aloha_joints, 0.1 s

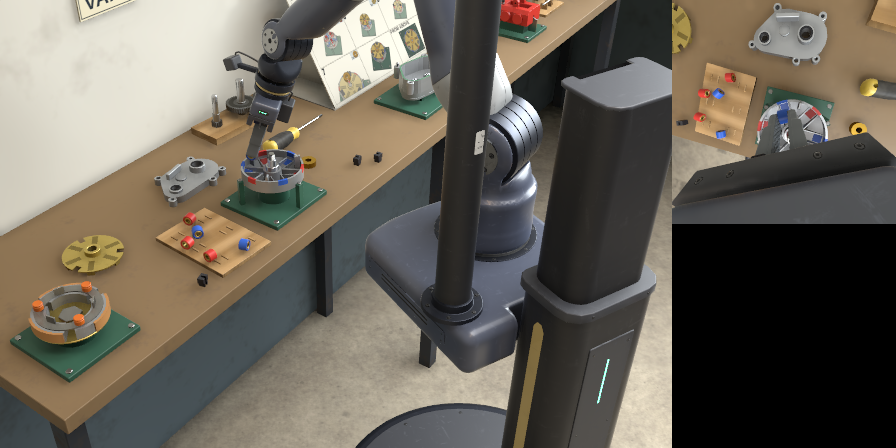R joints -26 33 102 18 31 -43, 454 227 115, 18 26 -95, 81 -59 -1, 14. Torso joints 526. Base. Camera -786 745 894, 71 -39 -58, -49 -87 -1
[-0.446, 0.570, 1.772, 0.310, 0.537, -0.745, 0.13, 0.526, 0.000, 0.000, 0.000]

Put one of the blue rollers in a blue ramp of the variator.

[-0.444, 0.608, 1.781, 0.338, 0.492, -0.778, 0.00, 0.526, 0.000, 0.000, 0.000]
